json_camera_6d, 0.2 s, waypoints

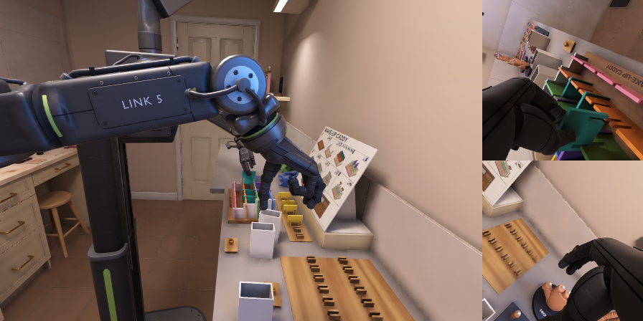R 75 67 379, -4 95 30, 97 -3 22, 65, tips 13 1 105, 20 78 106, 5 78 105, -8 34 56, -18 33 50. L 34 57 1036, 32 92 23, 8 -27 96, 0, tips 12 -33 104, 17 -45 105, 5 -44 105, -8 -36 47, -18 -35 43. Base. Camera 497, 4 -95 -30
{"right": {"position": [0.075, 0.067, 0.379], "rotation": [-0.222, -0.306, 0.926, 0.974, -0.028, 0.224], "gripper": 0.065, "thumb": [0.013, 0.001, 0.105], "index": [0.020, 0.078, 0.106], "middle": [0.005, 0.078, 0.105], "ring": [-0.008, 0.034, 0.056], "little": [-0.018, 0.033, 0.050]}, "left": {"position": [0.034, 0.057, 1.036], "rotation": [-0.945, 0.287, 0.155, 0.076, -0.270, 0.960], "gripper": 0.000, "thumb": [0.012, -0.033, 0.104], "index": [0.017, -0.045, 0.105], "middle": [0.005, -0.044, 0.105], "ring": [-0.008, -0.036, 0.047], "little": [-0.018, -0.035, 0.043]}, "base": [0.000, 0.000, 0.000]}

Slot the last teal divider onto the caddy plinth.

{"right": {"position": [0.075, 0.067, 0.379], "rotation": [-0.222, -0.306, 0.926, 0.974, -0.030, 0.224], "gripper": 0.065, "thumb": [0.013, 0.001, 0.105], "index": [0.020, 0.078, 0.106], "middle": [0.005, 0.078, 0.105], "ring": [-0.009, 0.034, 0.055], "little": [-0.018, 0.033, 0.050]}, "left": {"position": [0.034, 0.058, 1.037], "rotation": [-0.945, 0.282, 0.167, 0.086, -0.279, 0.956], "gripper": 0.000, "thumb": [0.014, -0.064, 0.087], "index": [0.016, -0.030, 0.098], "middle": [0.004, -0.028, 0.094], "ring": [-0.009, -0.036, 0.047], "little": [-0.018, -0.035, 0.043]}, "base": [0.000, 0.000, 0.000]}
